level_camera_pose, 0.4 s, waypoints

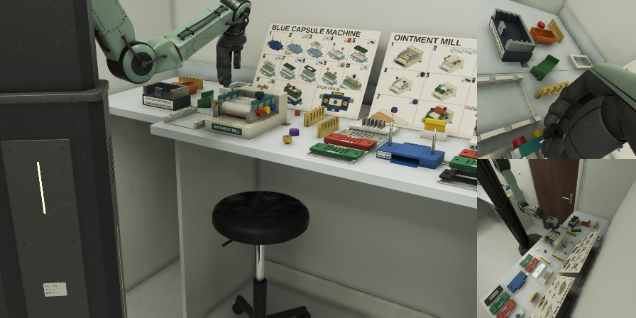R -42 388 1739, -1 100 0, -9 0 100, 16, tips 19 37 149, 31 71 150, 8 73 149, -14 51 67. Base. Camera 533, 0 35 94, 100 1 0
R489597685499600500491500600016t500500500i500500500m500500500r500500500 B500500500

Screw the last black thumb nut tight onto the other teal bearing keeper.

R490601685499600500491500600001t502516496i498490496m499494497r500499501
